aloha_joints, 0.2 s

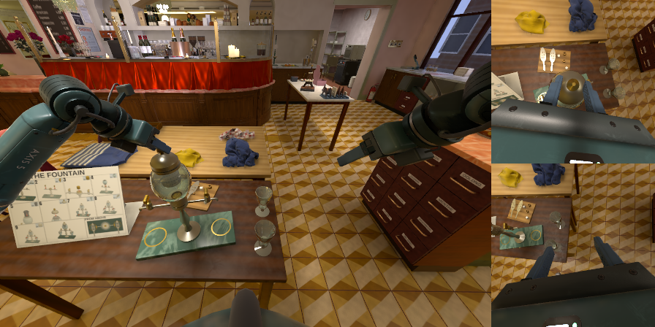R joints 98 74 -71 129 -95 82 42, 431 -258 1227, 57 15 -81, 26 -97 0, 76. L joints 61 52 -35 113 -114 92 25, 524 242 1198, 58 -21 -78, -34 -94 0, 39. Torso joints 496. Base. Head 0 36. Camera 117 0 1439, 81 0 -59, 0 -100 0
[1.069, 0.901, -0.608, 1.978, -1.996, 1.598, 0.436, 0.36, 1.707, 1.287, -1.234, 2.257, -1.658, 1.436, 0.730, 0.69, 0.496, 0.000, 0.000, 0.000, 0.000, 0.628]

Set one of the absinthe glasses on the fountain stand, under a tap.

[1.069, 0.902, -0.608, 1.980, -1.995, 1.599, 0.437, 0.38, 1.707, 1.287, -1.234, 2.257, -1.658, 1.436, 0.730, 0.69, 0.496, 0.000, 0.000, 0.000, -0.001, 0.629]
